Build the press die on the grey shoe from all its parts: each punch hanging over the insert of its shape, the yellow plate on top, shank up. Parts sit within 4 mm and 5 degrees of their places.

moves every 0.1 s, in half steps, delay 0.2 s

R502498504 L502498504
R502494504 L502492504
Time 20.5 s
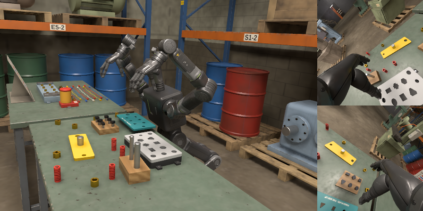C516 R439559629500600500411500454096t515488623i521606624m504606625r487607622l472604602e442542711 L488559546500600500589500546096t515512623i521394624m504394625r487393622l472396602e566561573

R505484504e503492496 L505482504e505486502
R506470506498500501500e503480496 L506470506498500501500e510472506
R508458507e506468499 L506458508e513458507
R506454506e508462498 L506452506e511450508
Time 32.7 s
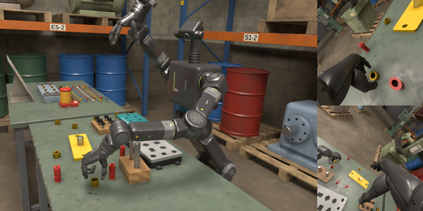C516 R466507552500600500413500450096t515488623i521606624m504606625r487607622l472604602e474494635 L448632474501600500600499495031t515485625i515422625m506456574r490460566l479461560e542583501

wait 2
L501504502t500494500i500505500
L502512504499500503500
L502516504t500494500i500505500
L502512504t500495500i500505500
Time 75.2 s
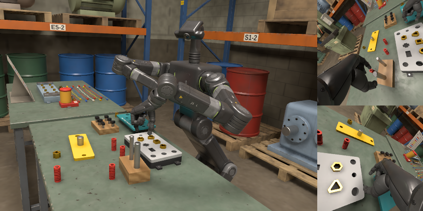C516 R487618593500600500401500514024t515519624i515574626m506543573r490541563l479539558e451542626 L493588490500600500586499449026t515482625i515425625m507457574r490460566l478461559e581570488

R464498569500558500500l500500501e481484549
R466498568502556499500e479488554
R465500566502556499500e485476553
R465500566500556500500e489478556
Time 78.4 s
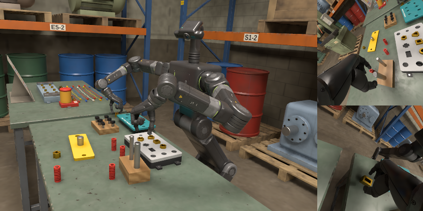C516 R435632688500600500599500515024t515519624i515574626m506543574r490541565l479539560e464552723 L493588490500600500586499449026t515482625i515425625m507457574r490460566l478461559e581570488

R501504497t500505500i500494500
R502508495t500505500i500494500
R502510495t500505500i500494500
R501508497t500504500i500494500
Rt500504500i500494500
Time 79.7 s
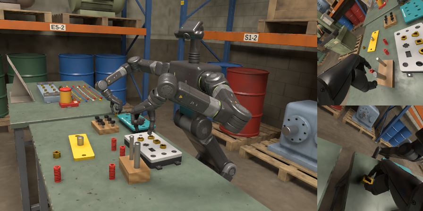C516 R435635687500600500599500514009t515529624i516561625m507544573r490541564l479539558e463552722 L493588490500600500586499449026t515482625i515425625m507457574r490460566l478461559e581570488

R504434491500494500500t502518494m500500497l500500498
R511416474500482500500m500500497r500501497l500500498
R521418455500470500500
R530436434500456500500m500500497r500501497l500501498
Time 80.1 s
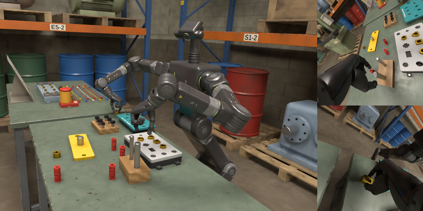C516 R436626686500600500598500518008t515529624i516561626m507544569r490541560l479540555e465551724 L493588490501600500586499449026t515482625i515425625m507457574r490460566l478461559e581570488

R536460419502448499500
R538482414502444499500m500500497r500501498l500501498e453474441
R538494414500444500500e451476433
R539498416500442500500e451480426
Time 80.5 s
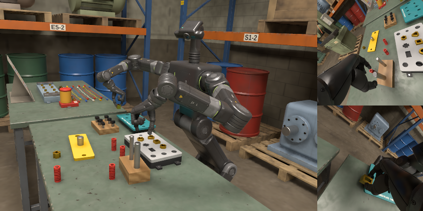C516 R442615671500600500587500549008t515529624i516561626m507544566r490542557l478541552e458546716 L493588490500600500586499449026t515482625i515425625m507457574r490460566l478461559e581570488

R540498417499442498500m500501498r500501499l500501499e454480418
R538498418499444498500
R537496417500444500500
R539498416500444500500
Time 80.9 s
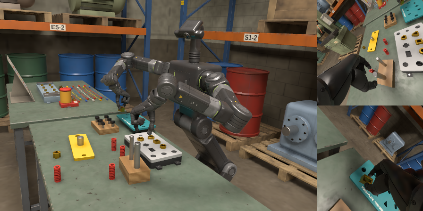C516 R449615655500600501563500577008t515529624i516561626m507544564r490543556l478541551e450543703 L493588490501600500586499449026t515482625i515425625m507457574r490460566l478461559e581570488

R540498417499444498500
R538498418497444499500
R538498418497444499500e492476384
R539498420500444500500e502462381
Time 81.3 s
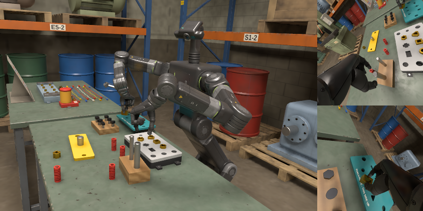C516 R458614635500600501521499598009t515529624i516561626m507545563r490543556l478542551e442541676 L493588490500600500586499449026t515482625i515425625m507457574r490460566l478461559e581570488

R538496418500444500500e510472383
R538498418500444500500e518476390
R538498418497444499500e529468394
R537498421497444499500e534478402
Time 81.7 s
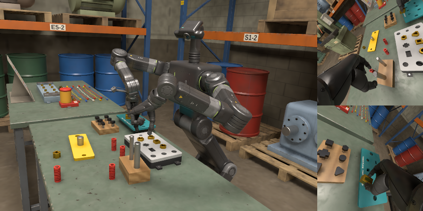C516 R465615619500600501485499599009t515529624i516561626m507545563r490543556l478542551e443536657 L493588490501600500586499449026t515482625i515425625m507457574r490460566l478461559e581570488

R539496420498442501500e532492412
R538496418500444500500e534502419
R536498419499444498500e537500426
R536498419497442499500e539494434
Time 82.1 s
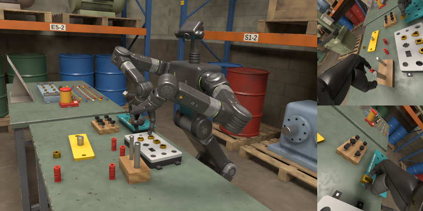C516 R473615601500600500446499584009t515529624i516561626m507545563r490543556l478542551e449532635 L493588490500600500586499449026t515482625i515425625m507457574r490460566l478461559e581570488

R538498418498442501500e532510442
R538498418498444501500e521546450
R539498420500444500500e512566459
R537496421497444499500e513570466 Le500500500
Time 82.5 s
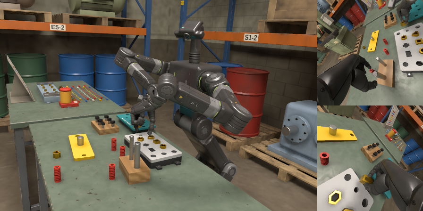C516 R482615581500600501414499550009t515529624i516561626m507545563r490543556l478542551e457536619 L493588490500600500586499449026t515482625i515425625m507457574r490460566l478461559e581570488

R538498418497442499500e513570470
R536498419498444501500e520564469
R538498418498444501500e524550469
R539498420497444499500t503517495e523542474
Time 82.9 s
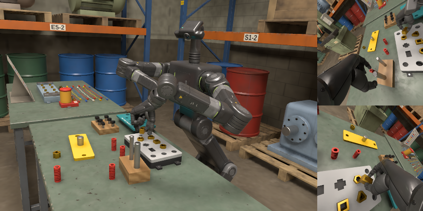C516 R490614563500600501401500511009t515529624i516561626m507545563r490543556l478542551e461549612 L493588490500600500586499449026t515482625i515425625m507457574r490460566l478461559e581569488

R536496419497444499500e523534476
R536504419498442501500e523536479
R533512426498446501500e521548484
R522530452497464499500e515558494
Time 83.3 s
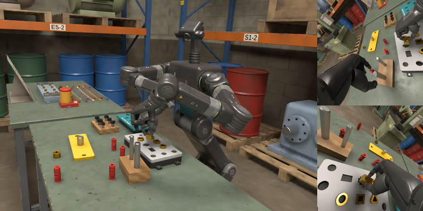C516 R498615545500600501405500470009t516529624i516561626m507545563r490543556l478542551e466557606 L493588490500600500586500449026t515482625i515425625m507457574r490460566l478461559e581570488

R511542478497484499500e512560501
R503532496497494499500e507538501
R501512502e503514501
hold
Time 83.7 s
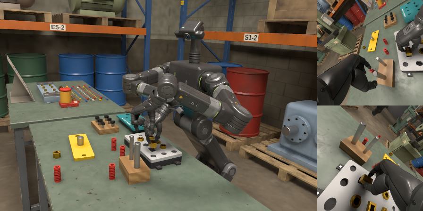C516 R502621536500600501414500450009t516529624i516561626m507545563r490543556l478542551e468568606 L493588490500600500586499449026t515482625i515425625m507457574r490460566l478461559e581570488

hold
hold
hold
R498496505
hold
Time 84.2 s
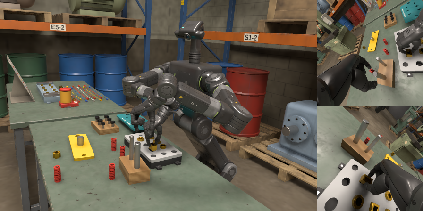C516 R502622536500600500414500449009t516529624i516561626m507545563r490543556l478542551e468568606 L493588490500600500586500449026t515482625i515425625m507457574r490460566l478461559e581570488

hold
hold
R497498504
R497500506500498500500
R497504506
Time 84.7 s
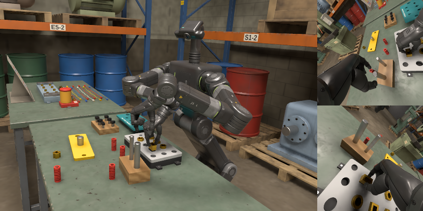C516 R502622536500600500414500449009t516529624i516561626m507545563r490543556l478542551e468568606 L493588490500600500586499449026t515482625i515425625m507457574r490460566l478461559e581570488

R498506505e501514502
R500508504e504522503
R502510504e505524502
R501510502e505520502
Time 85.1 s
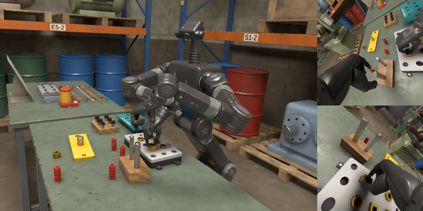C516 R501624537500600500414500448009t516529624i516561626m507545563r490543556l478542551e467569607 L493588490500600500586499449026t515482625i515425625m507457574r490460566l478461559e581570488

R500512504e505518502
R498514505
R499496503500500500500t500517495
R498492505
